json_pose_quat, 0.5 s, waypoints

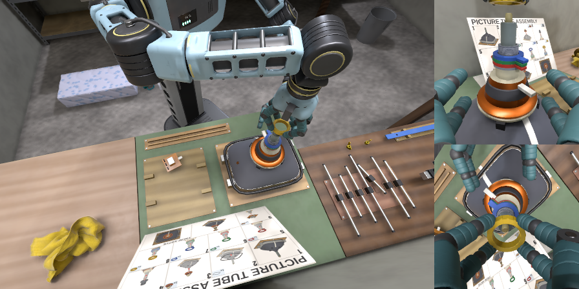R 572 -103 297, 0 0 -100, 96 26 0, 21, tips 19 -19 130, 19 18 130, -19 20 130, -19 -20 130. L 545 -49 193, 43 -90 -7, -90 -43 0, 87, tips 19 52 131, 19 -51 131, -19 -51 131, -19 51 131. Base. Camera 657 -395 723, -33 29 -90, 68 74 -2
{"right": {"position": [0.572, -0.103, 0.297], "rotation": [0.001, -0.607, -0.795, -0.001], "gripper": 0.021, "thumb": [0.019, -0.019, 0.130], "index": [0.019, 0.018, 0.130], "middle": [-0.019, 0.020, 0.130], "ring": [-0.019, -0.020, 0.130]}, "left": {"position": [0.545, -0.049, 0.193], "rotation": [0.364, 0.619, -0.389, 0.577], "gripper": 0.087, "thumb": [0.019, 0.052, 0.131], "index": [0.019, -0.051, 0.131], "middle": [-0.019, -0.051, 0.131], "ring": [-0.019, 0.051, 0.131]}, "base": [0.000, 0.000, 0.000]}

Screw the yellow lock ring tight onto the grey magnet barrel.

{"right": {"position": [0.572, -0.108, 0.250], "gripper": 0.005, "thumb": [0.019, -0.012, 0.128], "index": [0.020, 0.004, 0.125], "middle": [-0.018, 0.004, 0.124], "ring": [-0.018, -0.003, 0.124]}, "left": {"position": [0.545, -0.049, 0.192], "rotation": [0.363, 0.620, -0.389, 0.577], "index": [0.019, -0.052, 0.131]}, "base": [0.000, 0.000, 0.001]}
